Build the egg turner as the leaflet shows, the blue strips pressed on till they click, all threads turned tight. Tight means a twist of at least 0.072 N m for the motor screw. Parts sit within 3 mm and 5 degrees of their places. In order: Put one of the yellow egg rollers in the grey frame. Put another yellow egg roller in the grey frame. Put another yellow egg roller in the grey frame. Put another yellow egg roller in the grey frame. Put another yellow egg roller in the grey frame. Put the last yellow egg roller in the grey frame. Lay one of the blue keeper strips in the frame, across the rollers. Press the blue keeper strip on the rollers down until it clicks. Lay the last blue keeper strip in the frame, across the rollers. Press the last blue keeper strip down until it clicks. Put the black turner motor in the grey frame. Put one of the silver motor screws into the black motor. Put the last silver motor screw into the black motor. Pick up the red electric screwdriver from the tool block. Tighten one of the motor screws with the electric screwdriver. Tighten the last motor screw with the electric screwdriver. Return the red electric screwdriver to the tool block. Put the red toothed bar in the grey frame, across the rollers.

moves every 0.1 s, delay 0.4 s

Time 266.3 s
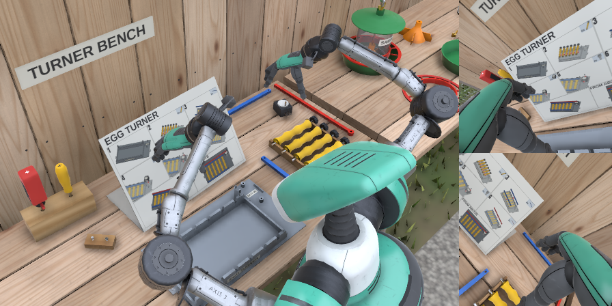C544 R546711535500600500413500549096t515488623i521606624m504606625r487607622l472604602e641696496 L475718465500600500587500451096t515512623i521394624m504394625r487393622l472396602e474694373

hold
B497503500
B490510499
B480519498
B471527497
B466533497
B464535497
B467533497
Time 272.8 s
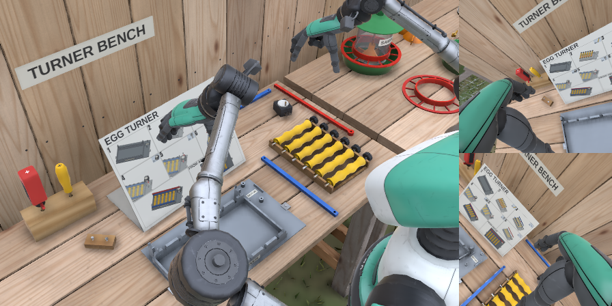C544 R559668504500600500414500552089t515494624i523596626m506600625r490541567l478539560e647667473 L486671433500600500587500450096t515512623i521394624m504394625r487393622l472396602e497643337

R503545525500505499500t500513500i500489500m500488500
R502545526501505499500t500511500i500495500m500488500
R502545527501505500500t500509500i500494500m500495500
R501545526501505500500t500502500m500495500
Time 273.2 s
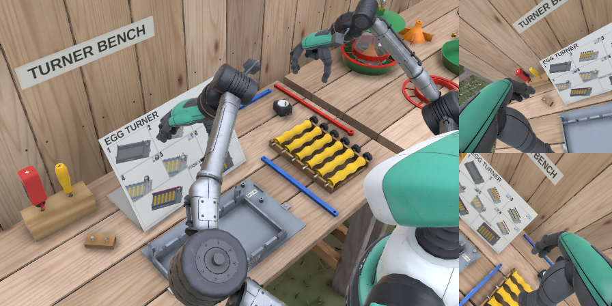C544 R559682513499600499417499556063t515507624i524584626m506586625r490540566l478539560e640686475 L486672434500600500587500450096t515512623i521394624m504394625r487393622l472396602e497643337

R501545526501505500500t500502500
R501545526501505500500t500506499i500496499m500495499r500500499l500500499
R502545526500505500500t500501500i500499500m500499500r500499500
R502545526501505500500m500501500r499500500
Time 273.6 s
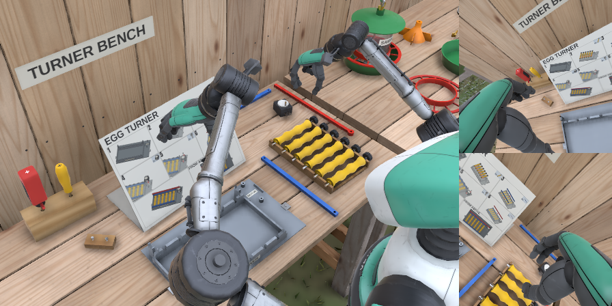C544 R559704525499600500422500563039t515520624i524574626m506574625r490540566l478539560e639700471 L486671433500600500587500450096t515512623i521394624m504394625r487393622l472396602e497643337

R501545526501505500500t500498500r500500501
R500545526501505500500l501500500
R500544526501505500500
R501544526501505500500
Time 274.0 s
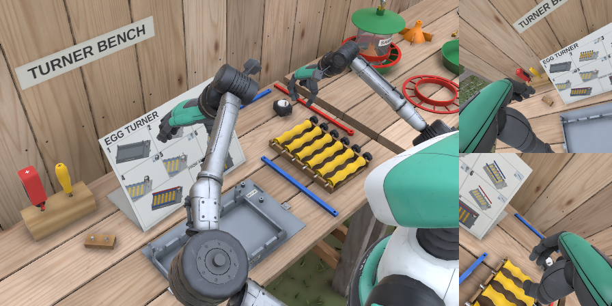C544 R560724537499600500427500569035t515522624i524572625m506572625r490540566l478539559e637706469 L486671433500600500587500450096t515512623i521394624m504394625r487393622l472396602e497643337

R501544525501505500500r500500499
R500543520501504500500
R499541513
R499532507501501500500
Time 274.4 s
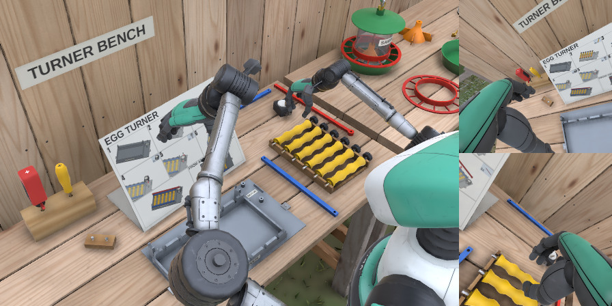C544 R560742547500600500432500573036t515521624i524572626m506573625r490540567l479539559e633709468 L486671433500600500587500450096t515512623i521394624m504394625r487393622l472396602e497643337

R500515502
hold
R500499500
hold
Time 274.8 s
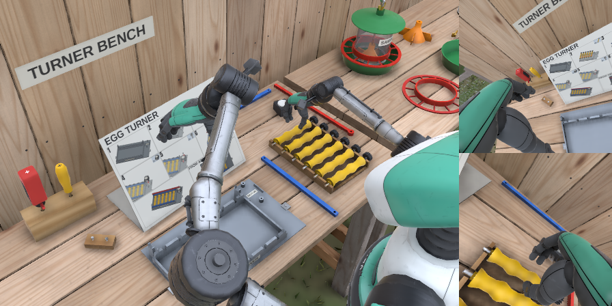C544 R561761555500600500436500576036t515521624i524572626m506573625r490540566l479539559e625713468 L486671433500600500587500450096t515512623i521394624m504394625r487393622l472396602e497643337

hold
R499508502
R499516503
R498520503499501500500
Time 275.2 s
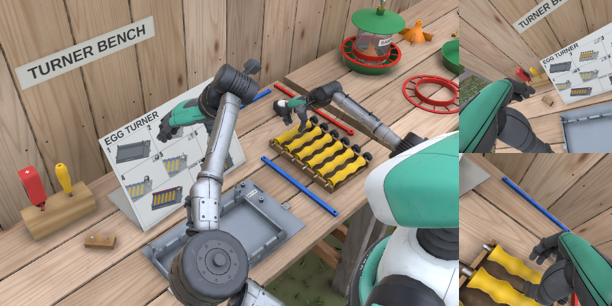C544 R561763555500600500436500577036t515521624i524572626m506573625r490540566l479539559e624714468 L486671433500600500587500450096t515512623i521394624m504394625r487393622l472396602e497643337

R499518504
R499511502
hold
R500499500
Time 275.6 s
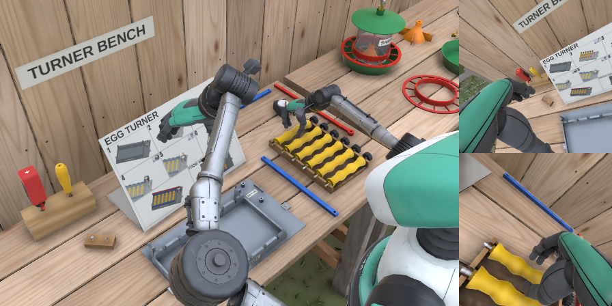C544 R560767556500600500436500577036t515521624i524572626m506573625r490540566l479539559e622714467 L486671433500600500587500450096t515512623i521394624m504394625r487393622l472396602e497643337

hold
hold
hold
Rt500504500i500494500m500495500
hold
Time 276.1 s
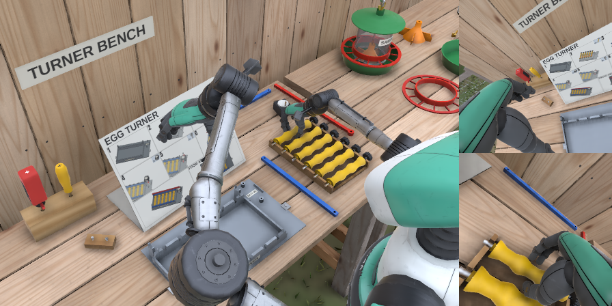C544 R560771557500600500437500577036t515521624i524572626m506573625r490540566l479539559e619715467 L486671433500600500587500450096t515512623i521394624m504394625r487393622l472396602e497643337

Ri500494500m500495500
Rt500503501i500494500m500495500
Rt500503501i500494500m500495500
Rt500504500i500494500m500495500
Ri500498500m500495500
Rt500501499m500495500
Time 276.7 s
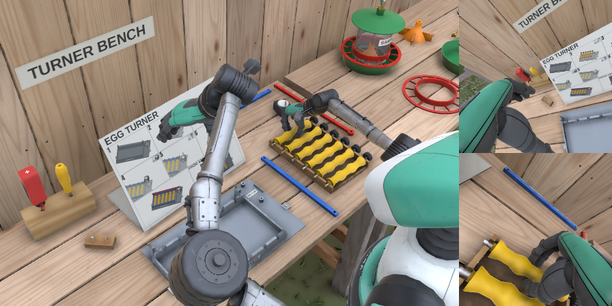C544 R560771557500600500437500577026t515525624i524566626m506567625r490540566l479539559e619715467 L486671433500600500587500450096t515512623i521394624m504394625r487393622l472396602e497643337

Rt500506499i499494499m500498499
Rt501516496i498490497m500495497r500500498l500501498
Rt502525492i498486495m500490495r500500497l500500497
Rt502527490i497485494m499489494r500500497
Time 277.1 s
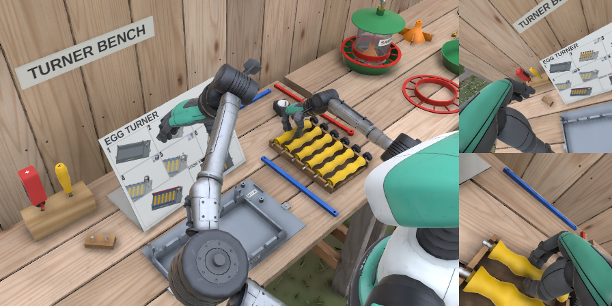C544 R560771557500600500437500577021t515527625i524562626m506562626r490540566l479539559e619715467 L486671433500600500587500450096t515512623i521394624m504394625r487393622l472396602e497643337

R500490500t502527490i497484494m499489495r500500497l501500498
R500472500r500500497l501501498
R498461494500497500500t503526491r500500497l501501498
R493463480500491500500r500500497l500500498
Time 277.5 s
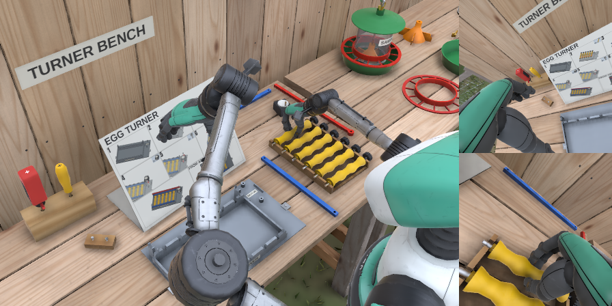C544 R560771557500600500437500577018t515528624i524561626m506561625r490540564l479539557e619715467 L486671433500600500587500450096t515512623i521394624m504394625r487393622l472396602e497643337

R488472467500484500500
R484482457499479500500r500501497l500500498
R482489452499477501500
R481491450499476501500
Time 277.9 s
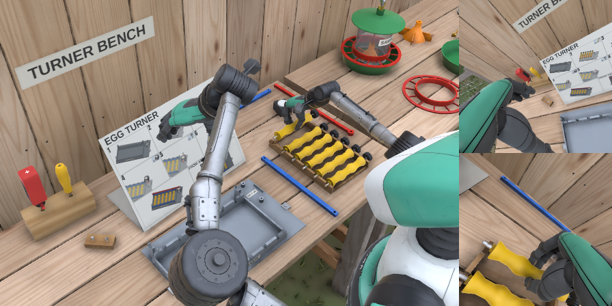C544 R559760555500600500434500575017t515529624i523561626m506561625r491540560l479540554e625713468 L486671433500600500587500450096t515512623i521394624m504394625r487393622l472396602e497643337

R481491450499476500500r499501499l500501499
R481492450499476500500
R481495449499475500500
R480497449499475500500r500501499l500501499
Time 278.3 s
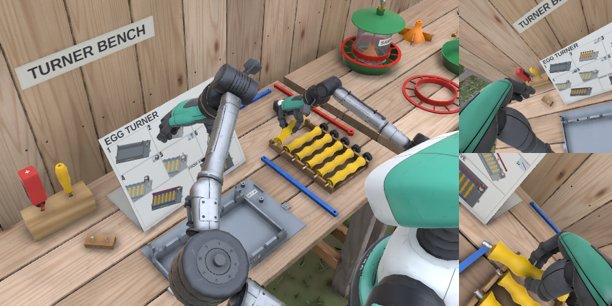C544 R553753539500600500417500555017t515529624i523561626m506561625r491541558l479540552e631714466 L486671433500600500587500450096t515512623i521394624m504394625r487393622l472396602e497643337

R480499449499475501500
R480501449499476501500
R480503449499476500500
R480505449499476500500
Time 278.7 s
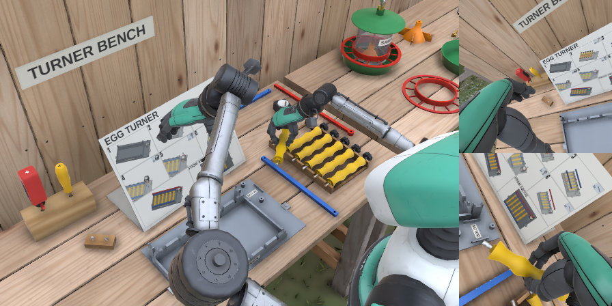C544 R545750517500600500403500522017t515529624i523561626m506561625r490541557l479541551e634715464 L486671433500600500587500450096t515512623i521394624m504394625r487393622l472396602e497643337

R480507450499476501500
R480508450499475501500
R481509450500476500500
R481510451500477500500
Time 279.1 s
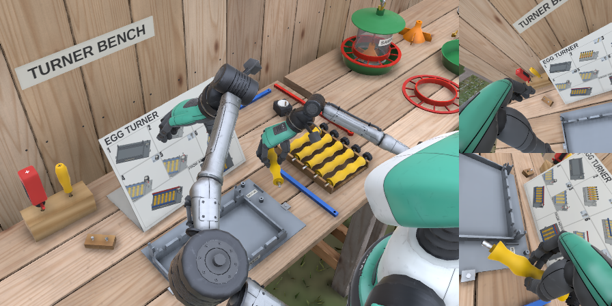C544 R536751493501600500402501482017t515529624i523561626m506561625r490542556l478542551e631718463 L486671433500600500587500450096t515512623i521394624m504394625r487393622l472396602e497643337

R484516458499480500500
R489526471499486500500
R494525484500493500500
R498513494
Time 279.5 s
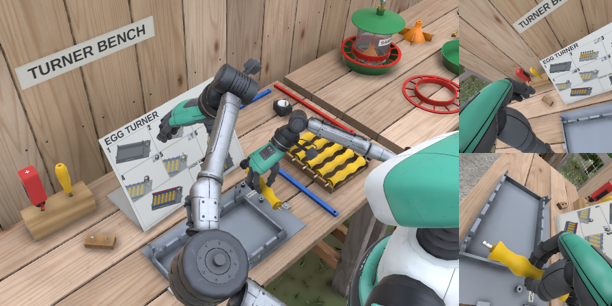C544 R528755471501600500415501448017t515529624i523561626m506561625r490542556l478542551e623722461 L486671433500600500587500450096t515512623i521394624m504394625r487393622l472396602e497643337

hold
R501499500500500501500
hold
hold
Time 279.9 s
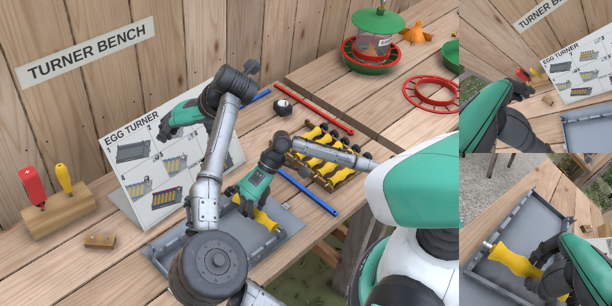C544 R523763460501600500425501434017t515529624i523561626m506561625r490542556l478542551e619725459 L486671433500600500587500450096t515512623i521394624m504394625r487393622l472396602e497643337

R502505501501501501500
R504511501501502502500
R504513501501502501500
R502512501
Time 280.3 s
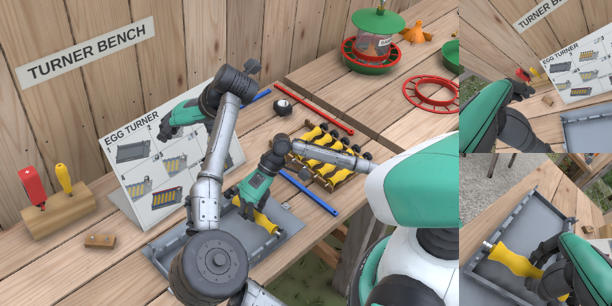C544 R523764460500600500425500434017t515529624i523561626m506561625r490542556l478542551e619725459 L486671433500600500587500450096t515512623i521394624m504394625r487393622l472396602e497643337

R500507500
R500502499
hold
hold
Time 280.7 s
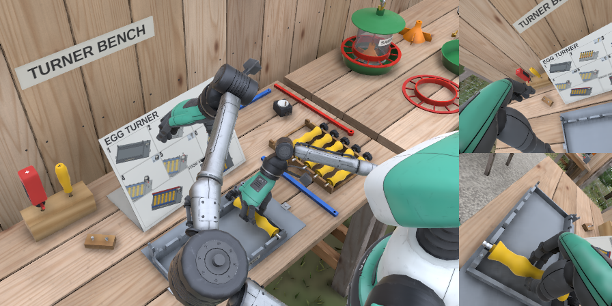C544 R525769461499600501424500435017t515529624i523561626m506561625r490542556l478542551e622726457 L486671433500600500587500450096t515512623i521394624m504394625r487393622l472396602e497643337

hold
hold
R500499500t502514497i499492498m500494498 L489507482501499503500
Rt501500500i500499500m500499500 L477514464502498506500
